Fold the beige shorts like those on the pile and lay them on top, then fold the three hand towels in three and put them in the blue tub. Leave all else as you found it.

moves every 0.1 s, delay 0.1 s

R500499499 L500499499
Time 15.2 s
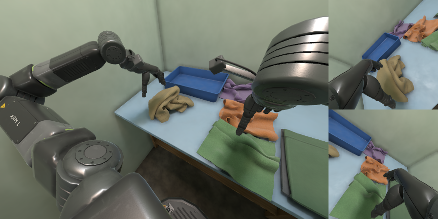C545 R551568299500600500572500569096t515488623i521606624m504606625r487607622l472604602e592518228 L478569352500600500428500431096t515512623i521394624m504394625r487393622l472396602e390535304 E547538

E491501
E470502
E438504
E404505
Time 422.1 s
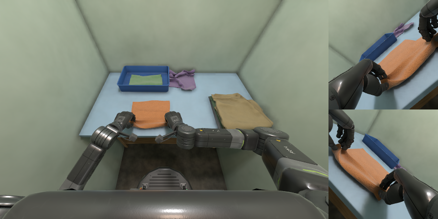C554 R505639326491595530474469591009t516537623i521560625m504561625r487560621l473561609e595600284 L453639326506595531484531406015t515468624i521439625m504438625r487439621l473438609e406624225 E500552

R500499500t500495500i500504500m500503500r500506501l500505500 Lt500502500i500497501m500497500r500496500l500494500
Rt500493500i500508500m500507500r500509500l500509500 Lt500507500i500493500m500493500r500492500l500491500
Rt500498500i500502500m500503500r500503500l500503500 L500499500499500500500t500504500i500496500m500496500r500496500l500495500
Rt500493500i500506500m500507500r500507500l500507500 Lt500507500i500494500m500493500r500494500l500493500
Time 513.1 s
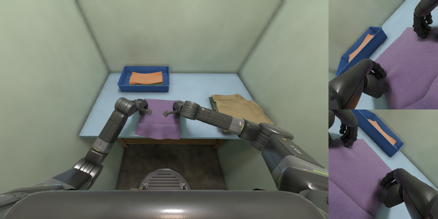C554 R518645344499600504481496598018t516534622i521565625m504568624r487566622l472568609e596598286 L466645348501600504475504403014t516463621i521436624m504432624r488433622l472431609e421625261 E500552

R500501500t500498501r500497500l501497500 Lt499503501m500502500r500504500l500504500
R500502499t500496501i500501500r500497500l501497500 L500501499t499506503i500499501m500501501l500504500
Rt500495502m500499501 Lt499507502i500498501
Ri500501501l500498500 L499502499t500506502r500502500
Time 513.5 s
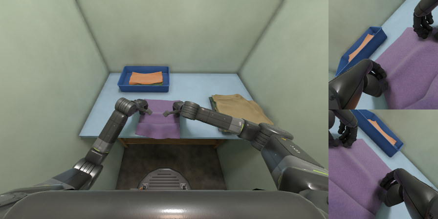C554 R518645344499600504481496598016t516535622i521565624m504567624r487563622l473565609e595598286 L466645348501600504475504403013t516464622i521437624m504435624r488437622l472436609e421625260 E500552

R500503499t499494502i500501501m500500501 Li500499501r500502500l500502500
Rt499495501m500499500r500499500
Rr500498500l500499500 Lt500504502i500499501
R501503499r500501500l500501500 Lt500505501i500498500r500498500l500498500
Rm500501500r500503500l500503500 Lt500504501i500499500m500499500r500496500l500496500
Rt500500501i500499500m500499500r501500500l500499500 Lt499505502m500501501r500496500l500495500
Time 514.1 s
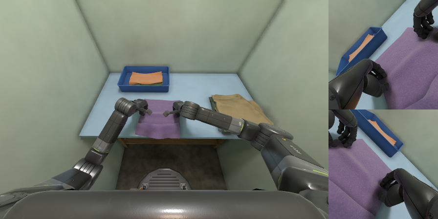C554 R518645345499600504481496598017t515534623i521565625m504566625r487562622l473564609e595598286 L466645348501600504475504403016t516467623i521436625m504435625r488439622l472437609e421625260 E500552

Rt500504500i500497500r500499500l500499500 Lt499505502i500499501r500497500
Rt500504499i500497499 L500502500t500500501m500500501r500503500l500503500
Rt500507498i500495499m500497499r500498500l500499500 Lt500494498i500503499m500502499r500505500l500505500
Rt501511496i499493498m500495499r500498500l500498500 Lt501488496i500507498m500504498r500506500l500506500
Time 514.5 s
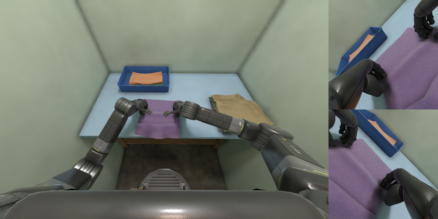C554 R518645345499600504481496598012t515537623i521563625m504565625r487562622l472563609e595598286 L466645349501600504475504403017t515468624i521436625m504435625r488437622l472435609e421625261 E500552

R500503500t501514496i499491498m500495499 Lt502485495i500509497m500505498
Rt503521491i499488496m500493498 Lt502480492i499512496m500506498
Ri500488496r500499500l500499500 Lt503480491i499512496m501505499
R501503499t502518492m500494498r500498500l500498500 L499502499500500500500t502483492
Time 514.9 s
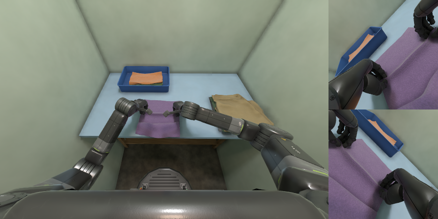C554 R518645345499600504481496598003t516543621i520560624m504561624r487560622l472561609e595598286 L466645348501600504475504403002t516457621i521441624m504440623r488442622l472439609e421625260 E500552

Rt502515494i500489497m500495499 Lt502484493l500501500
Rt501513495i499490497r500498500l500498500 Lt502486494i500510497r500501500
Rt502516493i499488496m500494498r500498500 Lt502483492i500512496m500506498l500502500
Rt502517492i499487496m500493498r500498500l500498500 Lt502481491i500514495m500507498r500502500
R501504499t503521490i499486495 Lt502480490i499515495
Rt503523488i499484494m501492497 L499503499t503479490m500507498
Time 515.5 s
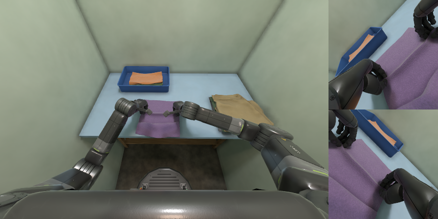C554 R518645345499600505481495598002t516543622i521559625m504560624r487556622l472558609e595598286 L466645349501600505475505403001t516456621i521441624m504440624r488443622l473441609e421625260 E500552

Rt503524488m501492497r500499500 Lt503478489i499516494m500508497r500501500l500501500
Ri500483494 L499503499
Rm500492497r500499500 Lr500501500l500501500
R501503499t503525487i500483493m500491497r500499500l500499500
Rt503525487i499483493 L499502499
Rr500499500
hold
Rt503526487i499482493r500499500
hold
Rm501491496l500499500
R501499498500500499500r500499500 L499498499500500500500
R501493498501499499500 L499492499
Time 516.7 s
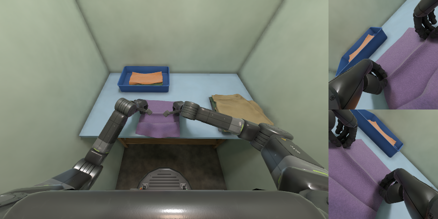C554 R518645345499600505481495598002t516543622i522559625m504560625r487555622l472556609e595598286 L466645348501600505475505403000t517456621i522441624m504440624r488444622l473442609e421625260 E500552

R501482499502499500500 L499481499502499499500t502477488l500501500
R500470500504499501500m500490496 L499470499504499499500i498517494m500509497r500501500
R500463499505499501500 L499464497506499499500
R500462499506498501500 L498463497506499499500
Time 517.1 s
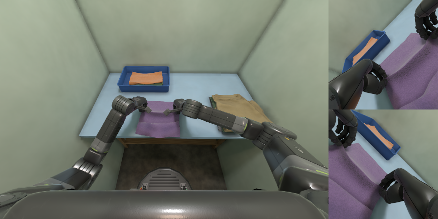C554 R518637344499600508480492598001t517543622i522559625m505559625r487554622l472556609e597596286 L466637348502600508475508403000t516456621i521441625m504441624r488445622l473443609e421625261 E500552

R499463499507498501500e506488505 L498463497506499498500t503476488i499518493m501509497r500501500l500501500
R498463499508499501500r500499500e505488505 L497462498507499498500
R497463499508499502500e503489505 L496462498508499498500r500501500
R496462499508499502500e502490505 L495462497509498498500m501510496r500501500l500501500
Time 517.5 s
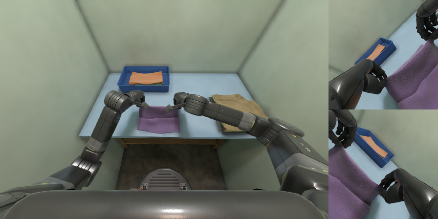C554 R517623344497598518478482596001t516544622i522560626m504560625r487553622l472556609e599592288 L465623347504598517477518404000t516456622i521441625m504441625r488446622l473444609e420623263 E500552

R495464499508499502500t503526487 L495464497508499498500
R495463499508499502500i498481492 L495464498508499498500t503476487
R494465500507499502500l500499500 L494465498507499499500i499519492
R494465501507499501500i498480492 L494466498507499499500
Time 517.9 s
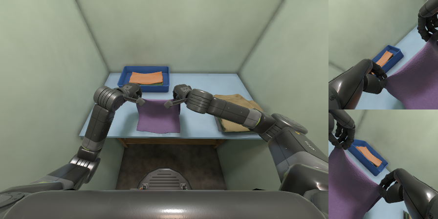C554 R515609345493596528477471593001t516544622i522560626m504560626r487553622l472556609e599589290 L463608347506596529479529407000t516455622i521441625m504441625r488447622l473445609e419622265 E500552

R492466502506499501500m500489495 L493466500506499499500
R492467505505499501500e493487512 L491467503505499499500
R490468508504499501500t503526486r500499500e491486514 L490467507504499499500
R488468511504499501500e489485515 L488468510504498499500
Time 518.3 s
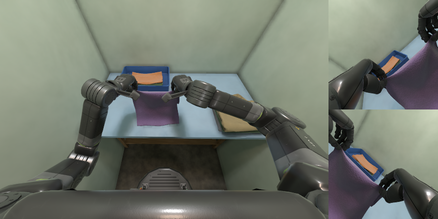C554 R512596347492593536477463590001t516544622i524560626m504560626r487553622l472555609e597585294 L460595348507593536481537409000t516455622i520441625m504441625r488447622l473445609e418619270 E500552

R486468514504498501500 L487468513504498499500
R485468516504498501500 L485468515504499499500
R485470518504499501500 L485470517504499499500
R484471518504499501500 L484471518504499499500
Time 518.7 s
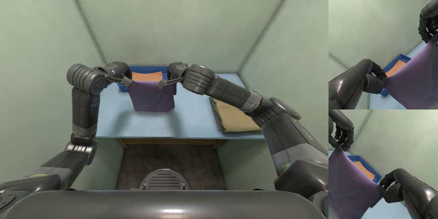C554 R507584353490591540475459588001t516544622i524560626m504560626r487552622l472555609e592579299 L455583354508591541483542411000t516455622i520441625m504441625r488447622l473445609e417613278 E500552

R485472519504499501500m500488495 L485473518504499500500
R485473519504500501500 L484473518504499500500
R486475520504500502500 L485475519504500499500
R486477520504500502500l500499500 L485477519504500499500
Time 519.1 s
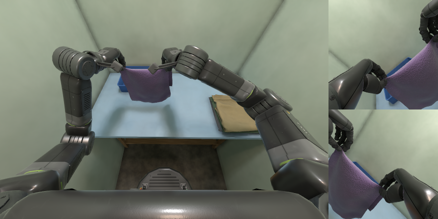C554 R501573361488589544475454585001t516544622i524560626m504560626r487552622l472555609e585574305 L449573362508589545485546413000t516455622i520441625m504441626r488447622l473445609e415607285 E500552

R486478521504500501500 L486478521
R486479522503500501500e484486509 L486479522503500500500
R485480525503500501500e483485509 L486480525504500499500
R486481526503500501500 L485482526504500499500
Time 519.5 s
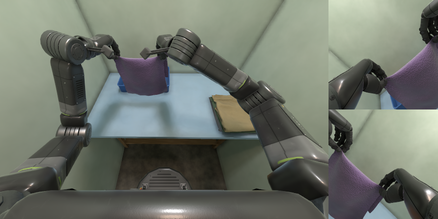C554 R495565370487587548476451584001t516544622i524560626m504560626r487552622l472554609e578569308 L443564371509587549485549414000t516455622i520441625m504441626r488447622l473445609e413600290 E500552

R486483525504500501500 L486483526503500500500
R488484523 L487485524503499500500
R490488519503500501500 L491489519
R494491514 L494492514502500500500
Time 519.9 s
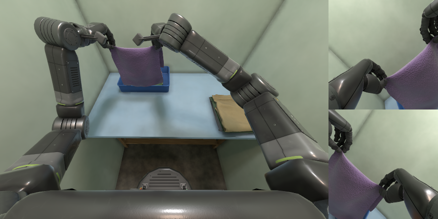C554 R489558380486585551476448582001t516544622i524560626m504560626r487552622l472554609e571564311 L438558381509585552485553416000t516455621i520441625m504441626r488447622l473445609e413594294 E500552

R497495508 L497494508502500500500
hold
hold
hold
